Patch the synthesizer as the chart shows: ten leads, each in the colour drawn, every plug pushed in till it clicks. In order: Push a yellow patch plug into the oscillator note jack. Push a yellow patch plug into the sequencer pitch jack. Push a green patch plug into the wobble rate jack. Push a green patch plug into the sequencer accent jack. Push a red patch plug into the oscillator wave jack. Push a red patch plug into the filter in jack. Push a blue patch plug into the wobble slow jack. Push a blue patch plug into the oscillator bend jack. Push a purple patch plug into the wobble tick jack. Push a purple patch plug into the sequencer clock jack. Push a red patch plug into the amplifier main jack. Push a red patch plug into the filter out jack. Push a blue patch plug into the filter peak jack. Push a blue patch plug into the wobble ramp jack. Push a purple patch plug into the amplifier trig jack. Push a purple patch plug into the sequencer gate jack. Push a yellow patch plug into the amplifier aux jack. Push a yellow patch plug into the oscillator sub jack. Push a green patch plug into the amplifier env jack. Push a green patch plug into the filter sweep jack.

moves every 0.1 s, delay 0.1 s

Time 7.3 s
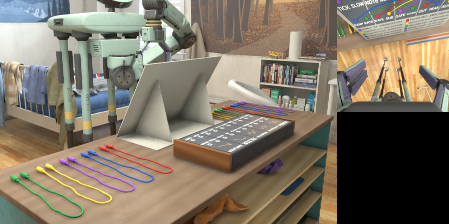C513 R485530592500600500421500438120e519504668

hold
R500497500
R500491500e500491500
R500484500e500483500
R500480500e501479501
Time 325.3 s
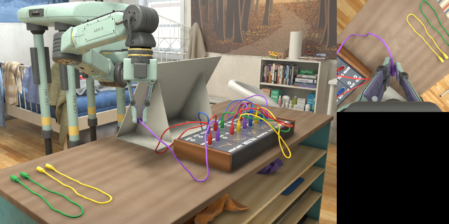C513 R483550461496599488400496499011e417510527

R542496499497537499500e545493495
R540496499497536499500e546496496
R536497499496532499500
R528497499497525500500
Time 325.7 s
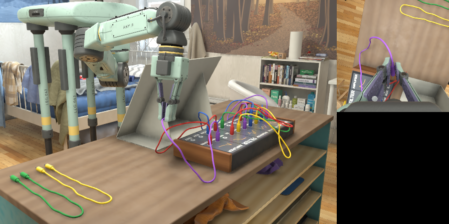C513 R499548460491599487412498548011e436508525

R520498499498518500500
R510499499499510500500
R504500500
hold
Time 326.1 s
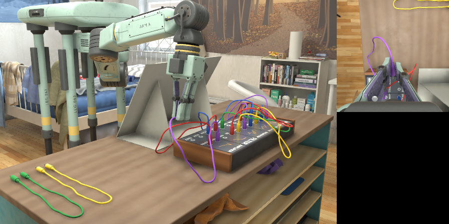C513 R506548460488598487425499566011e447508525

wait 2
R502503500
R506509500499499500500e501496502
R510519501499498500500e503494502
R512527501500498500500e505493504
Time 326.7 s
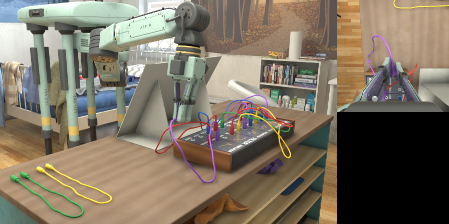C513 R508549460488598487425500566011e448508525

R511535502e507493504
R508536501e506492504
R504535500e505492504
R500529499500501499500e504493503
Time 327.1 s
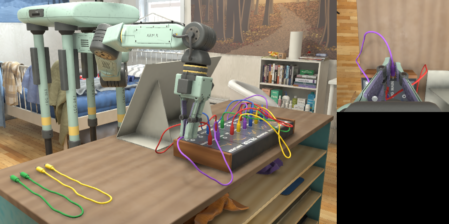C513 R512562460488598487424499564011e450505527

R498522499500502499500e502495503
R498510499e501497501
R499503500
hold
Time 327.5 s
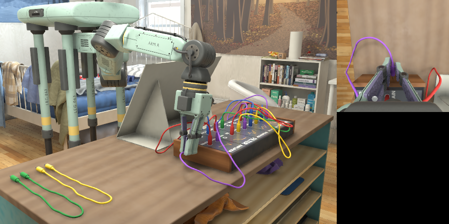C513 R512571460488598487425500566011e451503528

hold
hold
R503500502
R505499504
R505497504e500503498
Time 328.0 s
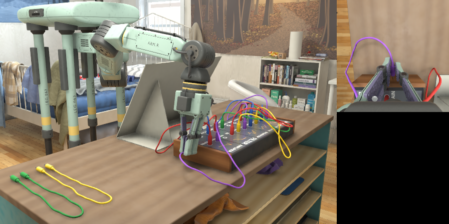C513 R512572460489598487425500566011e451503528

R503494503e498504498
R503492504e498503498
R504491504e499502499
R505491505e500501499
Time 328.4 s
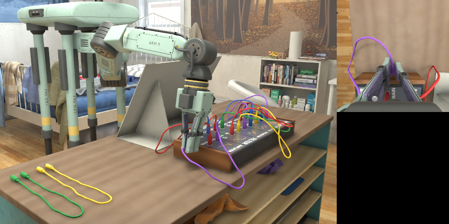C513 R513570461488598486425500566011e451504528

R506492506e500502499
R506493507e500502499
R506494507e500503498
R506496507e500503498
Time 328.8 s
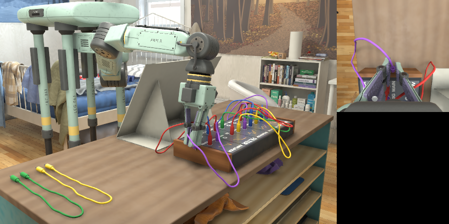C513 R515566463488598486425500566011e451504527

R506498507501501500494e500505498
R505499505500500500494e500505498
R502499502500500500494e499504498
hold
